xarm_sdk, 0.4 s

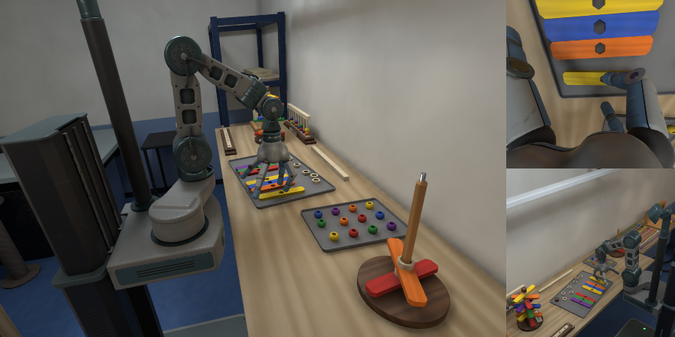R 369 149 56, -1 -8 -100, 75 -66 4, 149, tips 0 -126 136, 41 0 157, 0 41 157, -125 0 136. Base. Camera 177 -643 498, 14 90 -42, 98 -19 -8
arm.set_servo_cartesian([369.2, 148.6, 55.6, 177.4, 4.1, 48.2])
arm.set_gripper_position(788)
arm.move_thumb(0.0, -126.4, 135.6)
arm.move_index(41.0, 0.0, 157.4)
arm.move_middle(0.0, 41.2, 157.3)
arm.move_ring(-125.3, 0.0, 136.3)
base.move(0.0, 0.0, 0.0)

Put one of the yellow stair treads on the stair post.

arm.set_servo_cartesian([369.6, 160.7, 54.0, 180.1, 0.1, 48.3])
arm.set_gripper_position(789)
arm.move_thumb(0.0, -125.7, 135.1)
arm.move_index(40.8, 0.0, 157.5)
arm.move_middle(0.0, 41.9, 157.9)
arm.move_ring(-125.9, 0.0, 135.8)
